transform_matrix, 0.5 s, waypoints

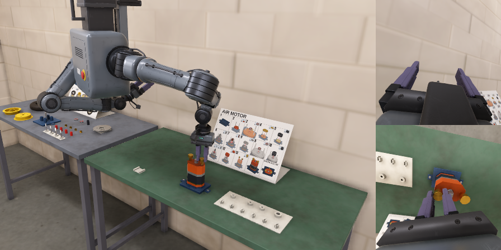R 325 -350 1009, 0 0 -100, -65 76 0, 23. L 328 233 1246, 86 0 51, 0 -100 0, 94. Base. Camera -401 -1396 1640, 49 80 -35, 85 -52 2
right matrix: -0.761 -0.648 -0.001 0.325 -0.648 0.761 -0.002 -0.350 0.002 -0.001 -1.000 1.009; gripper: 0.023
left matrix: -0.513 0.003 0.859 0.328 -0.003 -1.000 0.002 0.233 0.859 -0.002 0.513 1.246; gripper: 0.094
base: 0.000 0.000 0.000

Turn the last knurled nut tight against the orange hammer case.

right matrix: -0.904 0.428 -0.003 0.325 0.428 0.904 0.002 -0.351 0.003 0.000 -1.000 1.009; gripper: 0.038
left matrix: -0.512 0.003 0.859 0.328 -0.003 -1.000 0.002 0.233 0.859 -0.002 0.512 1.246
